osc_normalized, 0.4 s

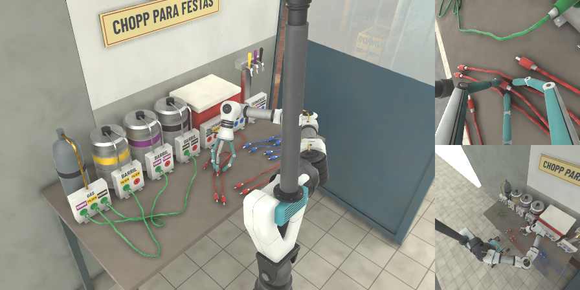R 547 -251 817, -22 46 -86, 38 -77 -51, 32, tips 0 -23 200, 19 9 198, -20 11 199. Base. Camera -387 685 1973, 56 -56 -61, -70 -71 1

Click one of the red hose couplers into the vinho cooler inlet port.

[0.000, 0.000, 0.000, 0.000, 0.000, 0.000, 0.75, 0.000, 0.038, -0.001, -0.029, -0.016, -0.002, 0.040, -0.021, -0.003, 0.000, 0.000, 0.000]
